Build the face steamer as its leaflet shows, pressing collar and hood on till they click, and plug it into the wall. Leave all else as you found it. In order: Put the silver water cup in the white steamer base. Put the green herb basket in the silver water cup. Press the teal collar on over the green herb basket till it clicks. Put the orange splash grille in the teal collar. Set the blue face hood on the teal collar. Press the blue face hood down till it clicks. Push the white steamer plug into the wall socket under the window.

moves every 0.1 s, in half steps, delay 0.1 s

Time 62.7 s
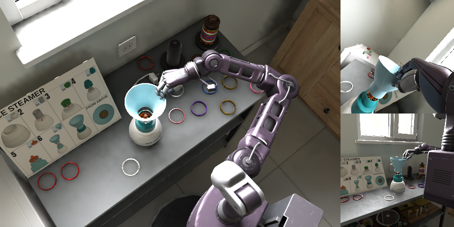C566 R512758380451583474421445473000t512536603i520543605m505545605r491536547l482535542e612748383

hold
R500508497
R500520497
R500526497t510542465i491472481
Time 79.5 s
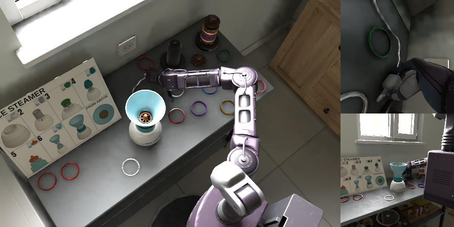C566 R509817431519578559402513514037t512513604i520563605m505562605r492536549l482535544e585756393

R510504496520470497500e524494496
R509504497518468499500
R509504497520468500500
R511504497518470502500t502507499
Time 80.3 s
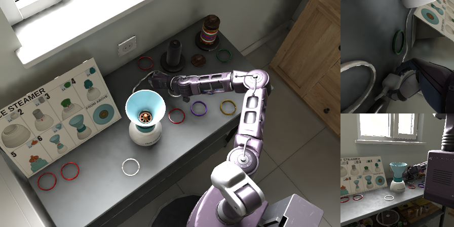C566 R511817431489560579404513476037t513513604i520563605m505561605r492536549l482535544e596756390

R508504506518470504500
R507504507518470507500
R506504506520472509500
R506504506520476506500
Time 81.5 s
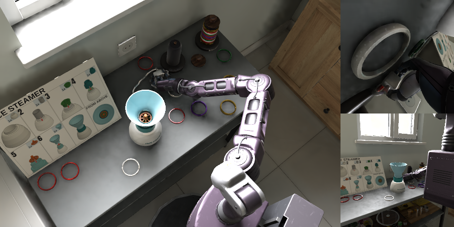C566 R510817434462522590419538456037t514512604i520563605m505561605r492536548l482535544e598760389

R496500501
R497500500504498499500
hold
hold
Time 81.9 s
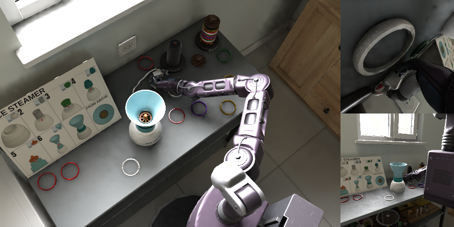C566 R510817435461519590420541457037t514512604i520563605m505561605r492536548l482535544e598760389

Rt498508499
Rt498516498i499491499m500494499r500500501l501500501
R497496500t500527493i499486497m500489496
R497484500501500496500t502533490i498483496m500486495r499500500
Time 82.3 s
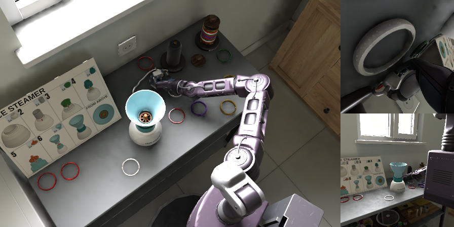C566 R510817435461519590420541457036t512513604i520563605m505561605r492536549l482534544e598760389

R494472503504500493500r499500499l500500499
R491466503509498486500t502525494i498485497m499488496r500501498
R487470504511494477500t502523494i499486497l500501499
R483474506514492472500t502527493i499485497m499487496
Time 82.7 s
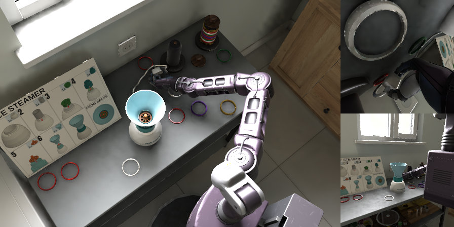C566 R508812436462519591425551458035t512514604i520563605m505561605r492536547l482535543e597757390

R482474507516492468500t503530491i498483496m499486495
R479476507517492466500t503533489i498481495m499484494
R479476507519492465500
R477478508519492465500
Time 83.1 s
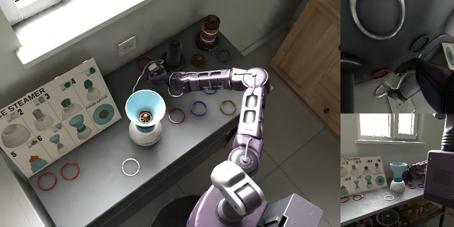C566 R504807437461517590441571461035t512514604i520563605m505561605r492537547l482535543e591753392

R477478508517492466500
R474478508517492466500
R474478508519494465500
R474478508519494465500e446468505
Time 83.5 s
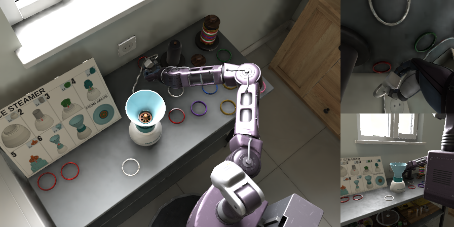C566 R499803439460515590462587468035t512514604i520563605m505561605r492537547l482535543e583749394

R474480508519492465500e450472504
R474480508519492468500e452484503
R474482508517492466500e456492501
R472482508517494466500e449490500
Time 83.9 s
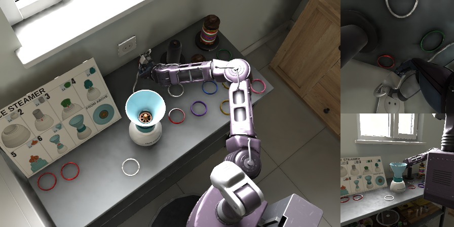C566 R494799442458514590485596478035t512514604i520563605m505561605r492537547l482535543e573745394

R470482507517494466500e443482497
R472484505519492468500t504535489i498480495m500482494e448488495
R473484507519492468500e453500495
R477486506516494470500
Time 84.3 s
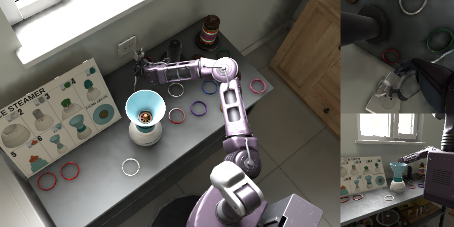C566 R488796443456513589509599490035t512514604i521563606m506561605r492537547l482535543e563743393

R479488504513496476500t504535488i497479494m499481493
R477490503510498485500
R477492503507498490500
R486496503
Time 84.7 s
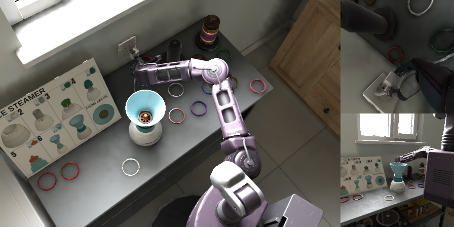C566 R484795443456513589522597496035t512514604i520563606m505561605r492537547l482535543e555742392

hold
hold
hold
R501496501499500507500
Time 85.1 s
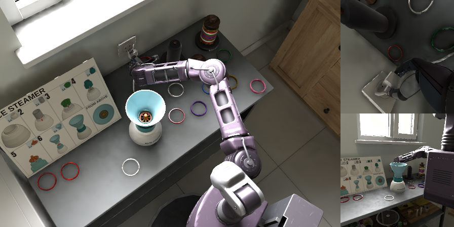C566 R483795443456513589523597497035t512514604i520563606m505561605r492537547l482535543e554742392

R501494501493502513500
R503492500489502520500
R503492497484502524500
R504490496481502530500
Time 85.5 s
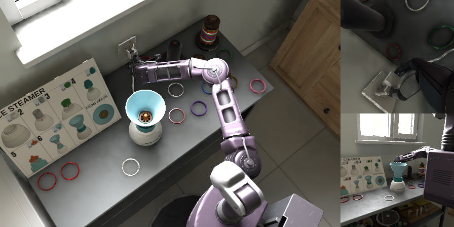C566 R483794443455515588512599489035t512514604i520563606m505561605r492537547l482535543e558742393

R504488496480502531500
R504486496480502531500
R504484496477504531500
R504482496477504531500
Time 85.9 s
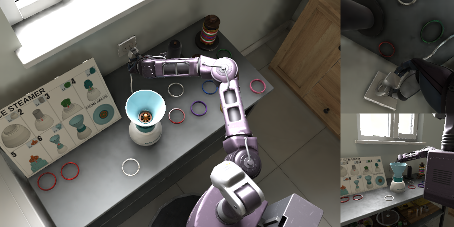C566 R484792443453519586492596475035t512514604i520563606m506561605r492537547l482535543e565743394

R501480496479502532500
R501478496479502532500
R503476497479502530500
R501474499479502530500
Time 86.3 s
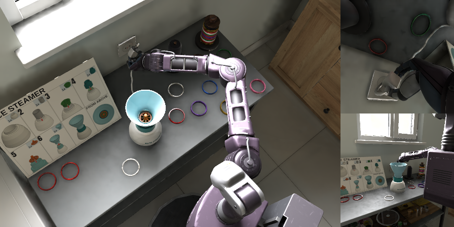C566 R484788442450522584472588461035t512514604i520563606m506561605r492537547l482535543e572744394

R501472499479502530500
R503470500477502531500
R501468501479502532500
R500466503480504531500
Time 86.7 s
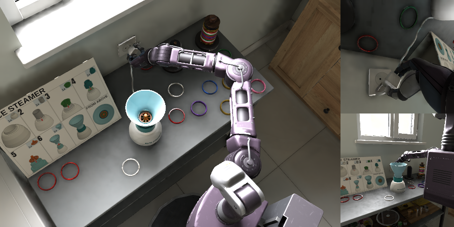C566 R484784442447525581456573448035t512514605i520563606m506561605r492537547l482535543e577745394

R500462503480504531500
R500460506479502532500
R501458507480502531500
R501458507481504530500
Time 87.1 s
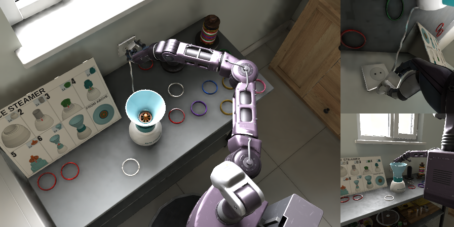C566 R484777442443526578442554439035t513514605i520563606m506561605r492537547l482535543e581746394

R500460506484504527500
R500468506487502521500
R500472506491502517500
R499486501496502510500
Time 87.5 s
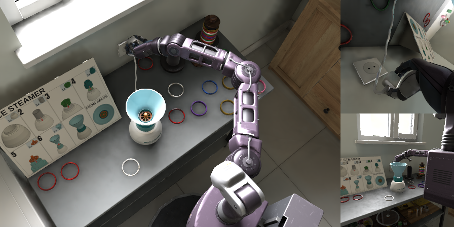C566 R484771443440525576434539436035t515514605i520563606m506560605r492537547l482535543e582747394

R499492499t500536487
hold
R500496497
hold
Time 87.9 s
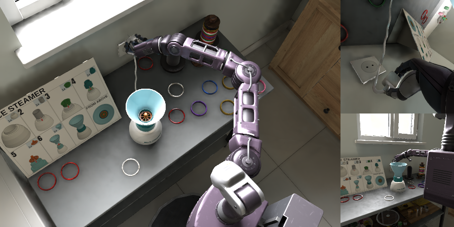C566 R484770444441525577433537436035t515514605i520563606m505560605r492537547l482535543e583747394

R500498497503498497500t498536487
R500498497506498492500e494490500
R499498496511498486500
R499500496516498482500
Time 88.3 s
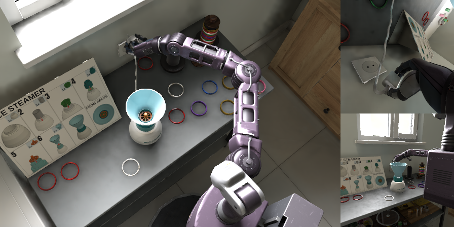C566 R484771443441525577436543437035t513514605i520562606m505560606r492537547l482535543e582745394

R499502496520496477500
R500504497521494473500
R500506497523494472500
R500508497523496472500
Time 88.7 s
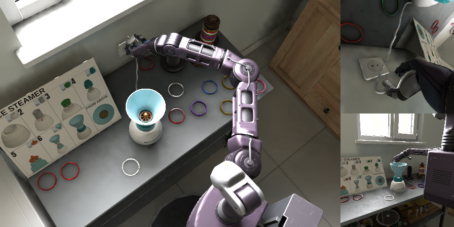C566 R484772443442524578446561442035t513514605i520563606m505560606r492537547l482535543e579743394

R500510497523496472500
R500510497523496472500e479486501
R497512497521496473500e480486500
R497514497523496472500e482486498
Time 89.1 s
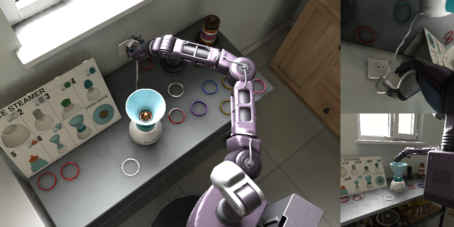C566 R484774443445523580461578451035t513514605i520563606m505560606r492537547l482535543e576741394

R499516496523494472500
R500516497523496472500
R501518499523496472500
R500518500521496473500
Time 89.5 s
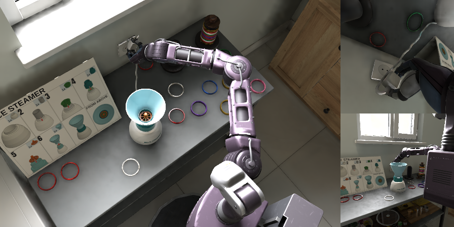C566 R484778443447521582479590463035t511514604i520562606m505561606r492537547l482535543e572739394

R499522499520494472500
R499522499521496470500
R500524497523496472500
R500524497521496473500
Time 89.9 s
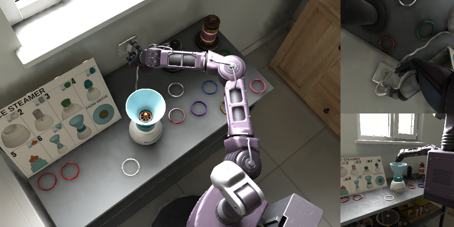C566 R484783443448519583498597477034t510514604i520562606m505561606r492537547l482535543e567739394

R500526497521494473500
R500526500521496473500
R501526499520496475500
R501524499519496476500
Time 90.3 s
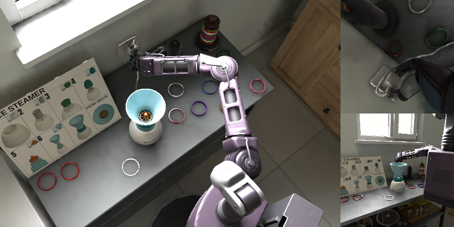C566 R483788443448516584516598491034t509514604i520562606m505561606r492537547l482535543e561740393

R500524497513496482500t505535488i498480495
R500526500509498489500e480504497
R500524500
R501512499503500497500
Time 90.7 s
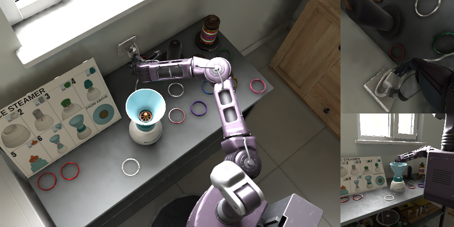C566 R483794444448515584525597498034t509514604i521562606m506561606r492537547l482535543e558741393

Rt506537488i497479494m499480493
hold
hold
hold
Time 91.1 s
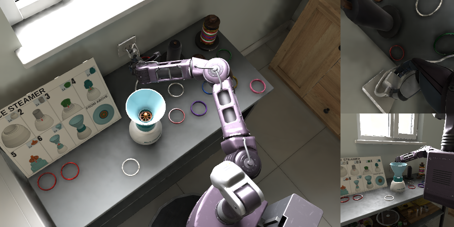C566 R483794444448515584526597499035t511514605i520561606m506560606r492537547l482535543e557742393

hold
R500498497500502503500
R500498497499502504500
R499498499499502504500
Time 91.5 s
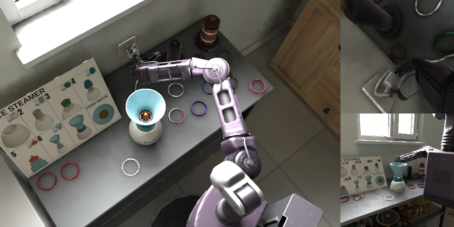C566 R483794444449514585524597498035t511513605i520561606m506560606r492537547l482535543e557742393

R499498499500504506500
R500500497500504506500
R500500497500504506500
R500498497500504506500
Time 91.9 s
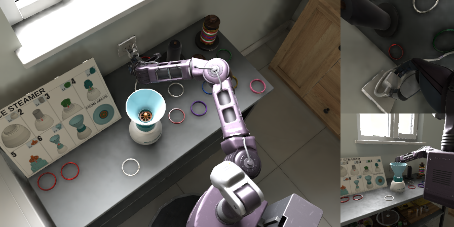C566 R483795444451513586521598497035t511513605i520561606m506560606r492537547l482535543e557742393

R499498499500504506500
R499498499499502504500
R499498499499502504500
R500498497500504506500
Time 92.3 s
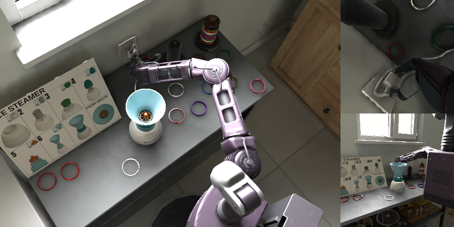C566 R483795444452512587517598496035t511513605i520561606m506560606r492537547l482535543e557743393

R500498500500504506500
R499498501
R496498504
R493498507
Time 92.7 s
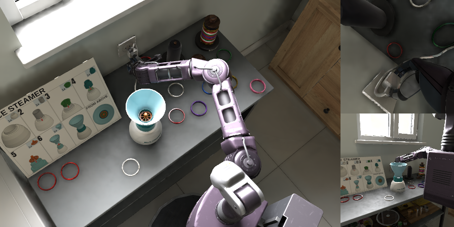C566 R482795445453511588514599495035t511513605i520561606m506560606r492537547l482535543e557743393

R493498507
R494498508
R493498510
R491498511
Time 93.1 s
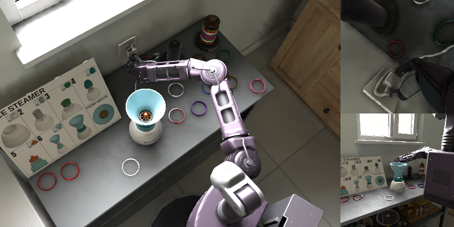C566 R481795446453511588514599495035t511513605i520561606m506560606r492537547l482535543e555744392

hold
hold
hold
hold
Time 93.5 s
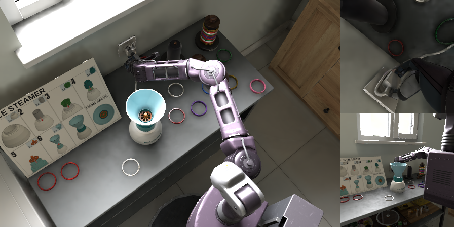C566 R481795447453511588514599495034t511514605i520561606m506560606r492537547l482535543e554744392

R493498510t506543482i497475492m499478490
R486498517t509554469i496468487m498471484
R483498523t509555467i496467486m498470484
R480498525m497470484
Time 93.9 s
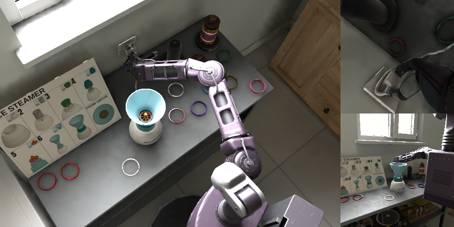C566 R480794448454511588515599495034t512514605i521561606m506560606r492537547l482535543e552744392

R477498531t509555466i495466486m498469484
R473500535
R474500534
hold
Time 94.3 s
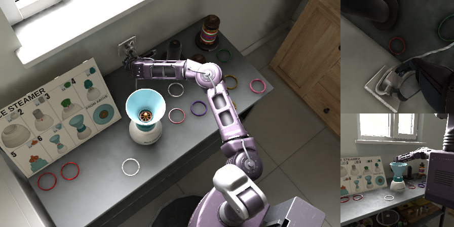C566 R479794449454512588515599495033t512515604i521562606m505560606r492537547l482535543e550745391

R484500518
R491500508
R500498500
R504498493
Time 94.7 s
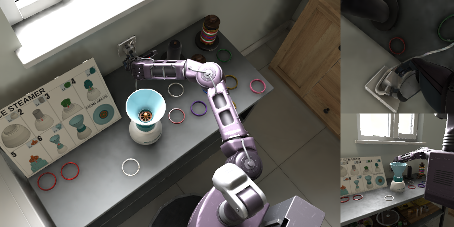C566 R479795449454511588515599495033t512514604i520561606m505559606r492537547l482535543e552745392

R503498492
Rt509556466i495466485m499469483
hold
hold
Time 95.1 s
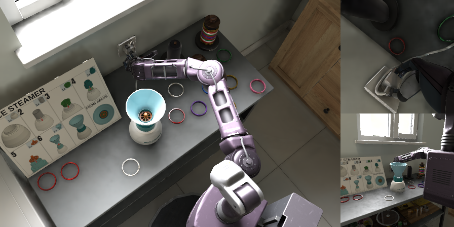C566 R479795448454511588515599495033t512514604i521560606m505559606r492537547l482535543e553744392

Rt507552473i495469488m499472486r500499500
Rt504535490i497485496m499487494r500500502l500500501
Rt501505500i499504499m500506499r500497505l500499504
Rt501494500i499511499m500512499r500498504l501498504
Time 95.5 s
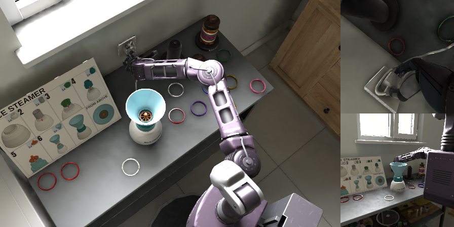C566 R479795448454511588514599495036t512513605i520562606m505561606r492535549l482535544e553744392

Rt501492500i499511499m500513499r500499503l500499503
R501500496t501492499i499510499m500509499r500500502
Rt501496500i500507499m500502500l500500501
Rt500499500r500500502l500500501
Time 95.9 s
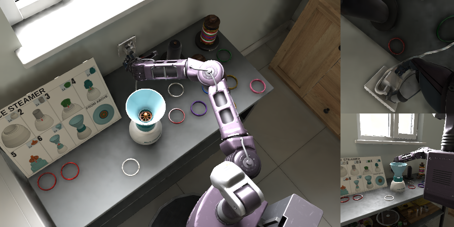C566 R479794448453511588515599495054t513506604i519572605m505573605r492534553l482534548e553744392

Rt500501501l500500501
R501500496t500501500r500500502l500500501
R496500490t500501500l501499502
R489500480i501502500
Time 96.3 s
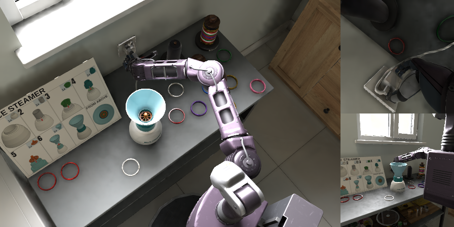C566 R479795447453511588515599495054t512507604i520574605m505572605r492534555l482533549e553744392

R486488474
R489472477i500499501
R492448483i500497501
R497428486e509460497
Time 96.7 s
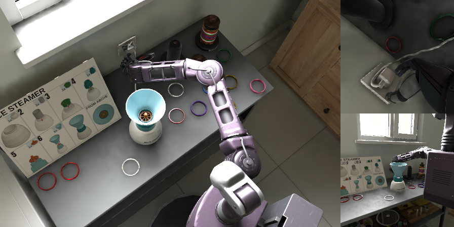C566 R477790444453511588515599495055t512507604i520577605m505572605r492534555l482533550e552742391

R502406484i500494500
R507394476i499492500
R519396465i499497500
R531402452i499500500
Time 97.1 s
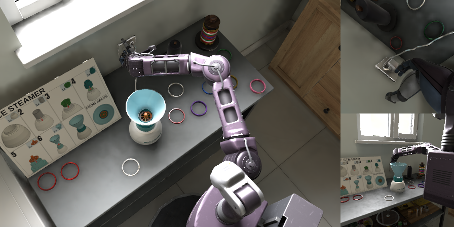C566 R478771439453511588515599495052t512507604i520570605m505572605r492534555l482533550e557732391

R540418444i500501500
R541434439e547464496
R540452444e541462493
R534464452e533464490
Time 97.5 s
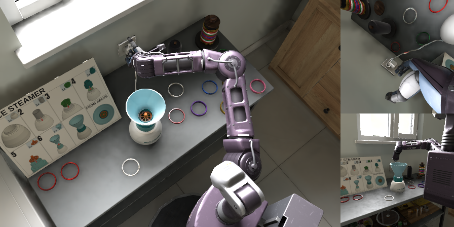C566 R486757428453511588514599495052t512507604i520571605m505572605r492534555l482533550e566725390

R524478468e523474492
R511490483
hold
hold
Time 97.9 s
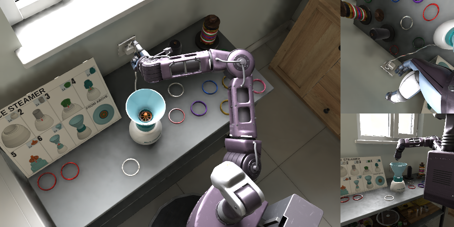C566 R489755424453511588514599495052t512507604i520571605m505572605r492534555l482533550e569722389

hold
hold
hold
hold
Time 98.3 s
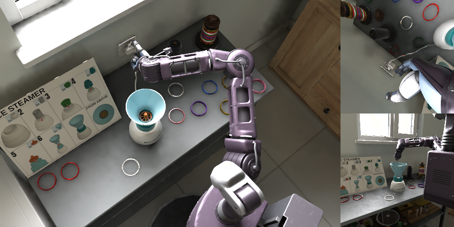C566 R489755424453511588515599495052t512507604i520571605m505572605r492534555l482533550e569722389

hold
hold
hold
hold
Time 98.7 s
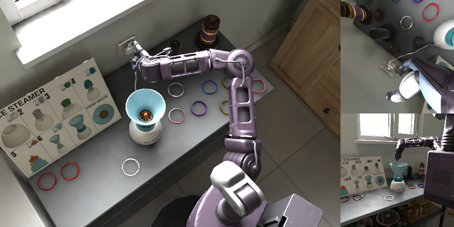C566 R489755424453511588515599495052t512507604i520571605m505572605r492534555l482533550e569722389

hold
hold
hold
hold
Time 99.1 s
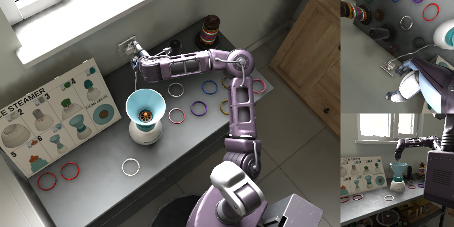C566 R489755424453511588515599495052t512507604i520571605m505572605r492534555l482533550e569722389

hold
hold
hold
hold
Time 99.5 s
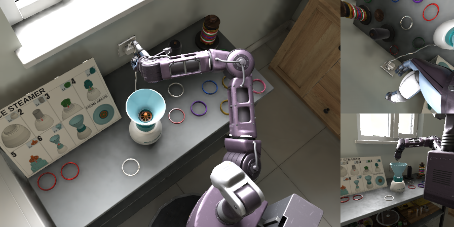C566 R489755424453511588515599495052t512507604i520571605m505572605r492534555l482533550e569722389

done
